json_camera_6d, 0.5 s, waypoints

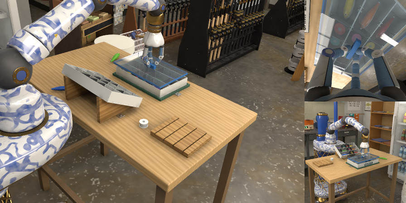R -3 -167 1325, -7 84 54, 69 -34 63, 7, tips 0 -19 146, 7 5 143, -5 5 146. Base. Camera 647, 6 -84 -53
{"arm": {"position": [-0.003, -0.167, 1.325], "rotation": [-0.717, -0.419, 0.558, 0.693, -0.342, 0.634], "gripper": 0.007, "thumb": [0.000, -0.019, 0.146], "index": [0.007, 0.005, 0.143], "middle": [-0.005, 0.005, 0.146]}, "base": [0.000, 0.000, 0.000]}

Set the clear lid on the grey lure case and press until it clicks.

{"arm": {"position": [-0.003, -0.164, 1.327], "rotation": [-0.713, -0.417, 0.564, 0.698, -0.345, 0.628], "gripper": 0.007, "thumb": [0.000, 0.003, 0.135], "index": [-0.010, -0.008, 0.128], "middle": [0.012, -0.016, 0.130]}, "base": [0.000, 0.000, 0.000]}
